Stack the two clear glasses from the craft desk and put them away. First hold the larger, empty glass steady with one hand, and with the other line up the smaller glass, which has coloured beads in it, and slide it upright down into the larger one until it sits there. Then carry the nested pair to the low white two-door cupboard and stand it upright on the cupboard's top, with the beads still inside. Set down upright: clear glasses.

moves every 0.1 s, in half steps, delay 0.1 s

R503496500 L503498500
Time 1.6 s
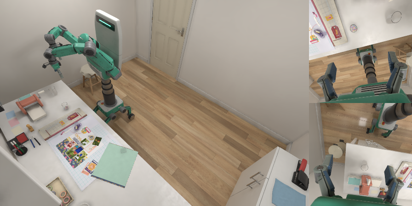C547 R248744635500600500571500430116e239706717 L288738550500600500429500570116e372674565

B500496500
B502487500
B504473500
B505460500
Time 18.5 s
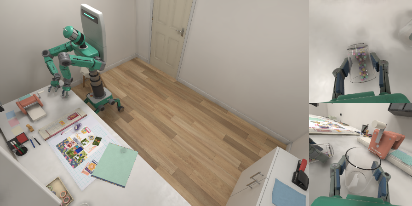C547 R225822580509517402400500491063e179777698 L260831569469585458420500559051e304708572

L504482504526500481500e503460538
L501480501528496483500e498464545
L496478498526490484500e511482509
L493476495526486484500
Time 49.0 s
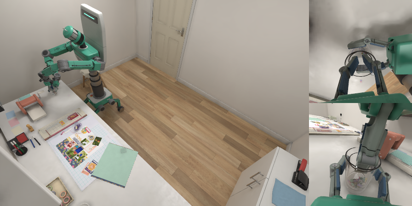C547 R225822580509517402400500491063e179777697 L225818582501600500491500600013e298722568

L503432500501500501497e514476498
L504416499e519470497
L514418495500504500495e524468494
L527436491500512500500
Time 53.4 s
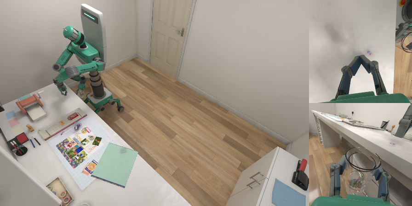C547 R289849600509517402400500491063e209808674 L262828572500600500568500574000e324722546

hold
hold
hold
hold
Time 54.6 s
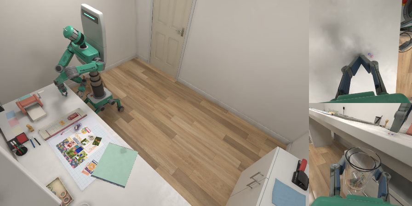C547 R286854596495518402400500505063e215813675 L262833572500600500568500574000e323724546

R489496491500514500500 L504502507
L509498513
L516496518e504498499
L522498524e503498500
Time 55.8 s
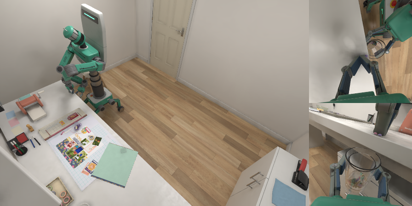C547 R283854593485518403401500515063e217814674 L276834587500600500568500574000e322720549

L523478525e505482506
L512464516e514478503
L504456507e518476502
L501462504e517480501
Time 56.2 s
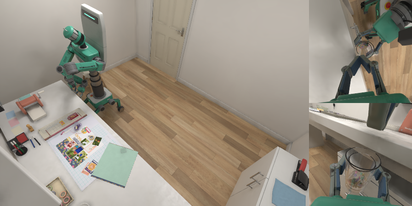C547 R283854593485518403401500515063e217815674 L282830593500600500568500574000e323716550

L500476503e510490499
L500490503e504500499
Le501502499
hold
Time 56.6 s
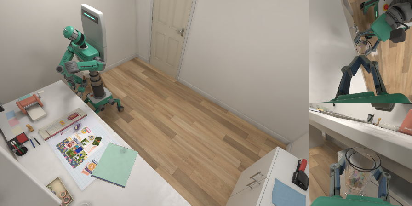C547 R283854593485518403401500515063e217814674 L282825594500600500568500573000e325713550

hold
hold
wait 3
R516496518497486500500 L509474486499486501510
R530490532497474500500 L520448468499472501513
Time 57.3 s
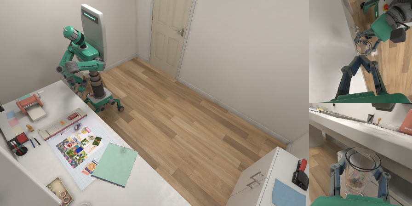C547 R283854593485518403401500515063e217815674 L282825594500600500568500574000e325713550

R532474538500472500500 L529432457500464500500e583462484
R527452529500476500500 L530428456500462497519e587472482
R515422516500484500500 L527426453499462499500
R505398506500492500500 L525426456499462499511
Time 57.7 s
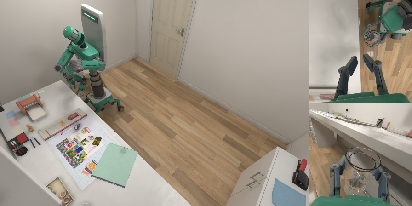C547 R289849599503517402400500497063e212810674 L287813585500600500549500587019e340706548

R501384501500496500500 L519428458500462500500
R500382500497496500500 L510432464500462500515
R497382500497496500500 L504438469499462499500
R490386498 L500442473499460499517e534486507
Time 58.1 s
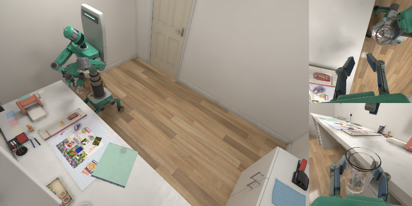C547 R290828600507518402400500492063e205800671 L291799576499600500524500597042e357700548

R466398490500498500500 L495442474499460499500
R442414478 L493442474500460500517
R419430468 L491442476500462500500
R408444465 L490442477500462500517
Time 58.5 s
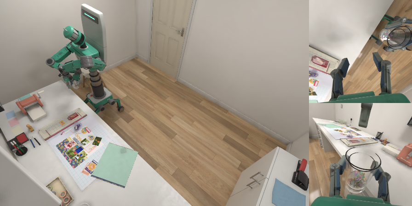C547 R283807597509518402400500491063e197786670 L290788570500600500495500600072e363696551

R404448463 L490440477499462499500
R407452466e448430550 L490440477499460499518e508484514
R420458473e459438544 L491442476499460499500
R439466478e473456533 L491444476500462500515
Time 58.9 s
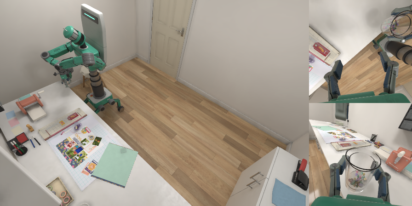C547 R264797590509518402400500491063e185771679 L288776565500600500468500595101e367691554

R467480487e486478518 L491444478500464500500
R487490498e495492507 L494450481500468500500
R500496503 L496468490500480500500
hold
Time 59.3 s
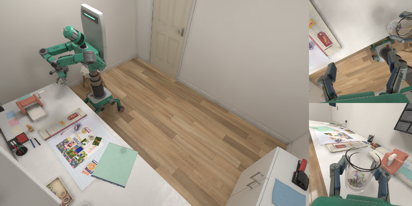C547 R256793586509518402400500491063e181765684 L286765559500600500444500583116e368688557

hold
L500498503
hold
B499504504
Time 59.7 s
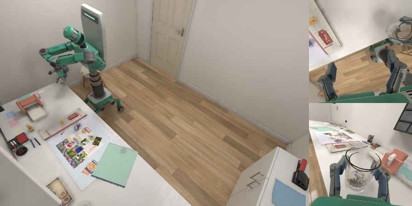C547 R256793586509518402400500491063e181765684 L286764559500600500442500581116e368688558

B496511511
B493520520
B490529528
B487537536
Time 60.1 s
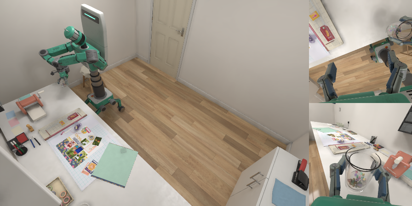C547 R264793582513517402401501487063e185765678 L294764556501600500439501579116e375688558

B484544543
B482550549
B479555555
R501496501 B477560560
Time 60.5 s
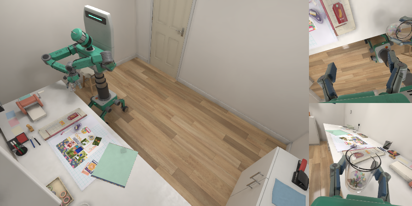C547 R296793567525518405403500474063e203765654 L329764545500600500429500571116e407688558

B475563564
B474566567
B473568569
B473570570
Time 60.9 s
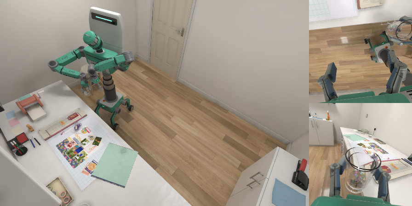C547 R336793556540518410409500459063e234765624 L373764540500600500419500558116e452688566

B473569569
B474567567
L500496503499500499500 B475564565
R496496504499500499500 B476561561
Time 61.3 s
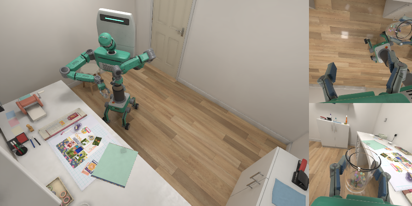C547 R395793551559518421420500440063e274765598 L434764543499600500408499539116e499688583

B478557557
B481551551
B483545545
B486538538
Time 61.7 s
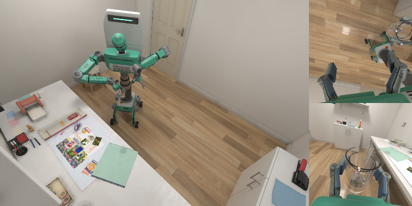C547 R436793556571517432430500428063e311766583 L477764554500600500403500524116e535687605

B489530531
B492522523
B495514514
hold
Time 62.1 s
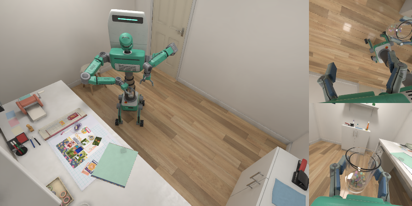C547 R455793560576517437436500423063e332766577 L496764562500600500401500516116e553687619

B502501501
B506502501
B509504503
B512507504
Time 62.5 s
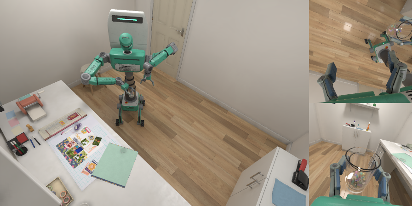C547 R457793560577517438437500422063e335766576 L497764563501600500401501515116e555687620

B516508505
B519510506
B522511508
B526513509
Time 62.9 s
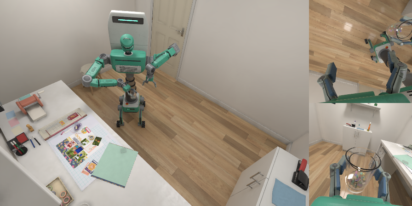C547 R464793553578517439439500421063e341766568 L504764556500600500401500513116e560688617

B530514510
B533516511
B535518512
B538519514
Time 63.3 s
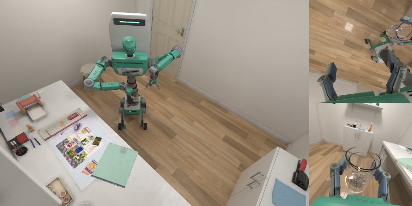C547 R473793542580517442441500419063e350766553 L514764546500600500401500511116e568688608

B541521515
B544523516
B547524516
B550525517
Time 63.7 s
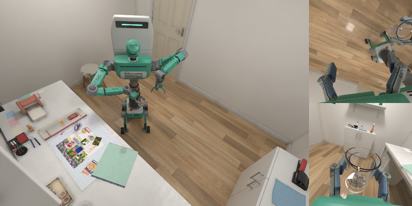C547 R488793527582517445444500417063e363766533 L528764533501600500400501506116e579688598

B552527518
B554528520
B557529520
B559530521
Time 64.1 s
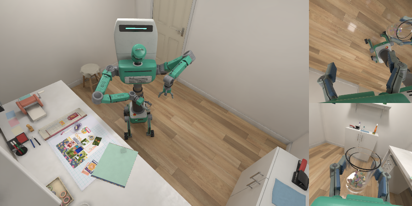C547 R507793508585517450449500414063e382766509 L547764516500600500400500501116e594688584

B561531521
L500498503 B562532522
B564533523
B565534524
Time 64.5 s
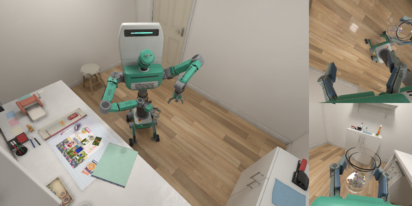C547 R527793490587517454454500411063e405766481 L567764501500600500400500495116e612688569

B567535524
B568536524
B569536524
B570536525
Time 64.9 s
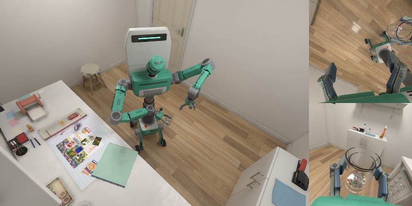C547 R558793468591517461461500408063e433766452 L596764481500600500401500488116e634688555

B570536525
B570537525
B571537525
B572538525
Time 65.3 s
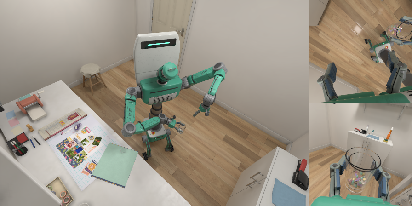C547 R588793448593517468467500405063e465766424 L625764464500600500402500481116e657688541

B572537525
B571537525
B570537526
B570537525
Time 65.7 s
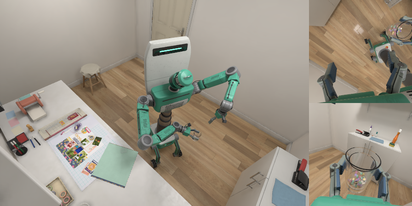C547 R616793433595517474474500404063e499766398 L652764451500600500403500474116e682688528

B570536525
B569536524
B567535524
B566534524
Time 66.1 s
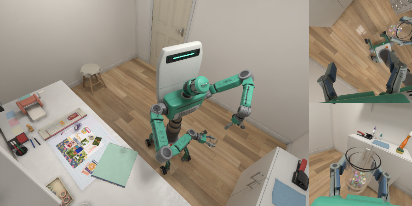C547 R652793416597517482481500402063e534766375 L687764437500600500406500467116e707688518

B565534523
B564533522
B562532522
B560531522
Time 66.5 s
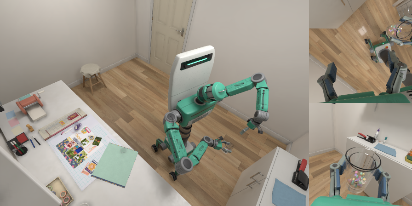C547 R683793405598517488488500401063e568766355 L716764428500600500408500461116e732688510

B558530521
B556529520
B554528519
B551526518
